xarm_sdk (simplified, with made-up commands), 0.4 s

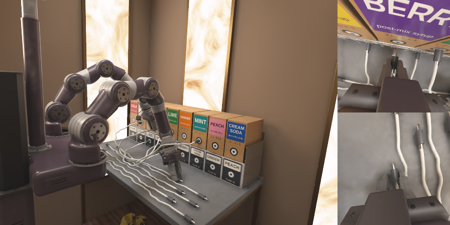R 475 -230 17, 2 -43 -90, -100 -3 0, 28. L 594 114 174, 41 1 -91, 1 -100 0, 16. Base. Camera -192 -848 488, 68 72 -16, 73 -68 5
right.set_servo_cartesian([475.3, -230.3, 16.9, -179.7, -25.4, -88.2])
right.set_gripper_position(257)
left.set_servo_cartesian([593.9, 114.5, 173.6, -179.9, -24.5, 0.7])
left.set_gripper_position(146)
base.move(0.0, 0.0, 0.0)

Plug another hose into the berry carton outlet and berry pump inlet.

right.set_servo_cartesian([475.2, -230.6, 13.2, -179.6, -25.5, -88.2])
right.set_gripper_position(3)
left.set_servo_cartesian([594.0, 114.4, 173.5, -179.9, -24.4, 0.8])
left.set_gripper_position(0)
base.move(0.1, 0.0, 0.0)
